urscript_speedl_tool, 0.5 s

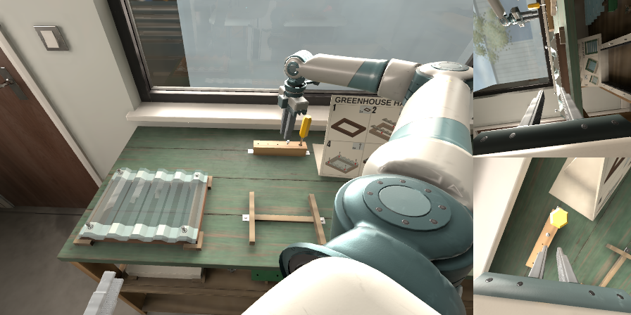R 188 520 669, -1 100 -1, 27 -1 -96, 24. L -296 576 170, 4 -1 100, 0 100 1, 40. Base. Head -45 44. Camera 644, 0 70 72, 100 0 0

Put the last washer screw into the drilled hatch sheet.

speedl(in_tool([0.033, -0.019, 0.052, 0.01, 0.00, -0.03]), a=5) # right
rq_move(207) # right
speedl(in_tool([0.000, 0.000, 0.000, 0.00, 0.00, 0.00]), a=5) # left
rq_move(175) # left
set_base([0.000, 0.000, 0.000])
set_head([0.00, 0.00])
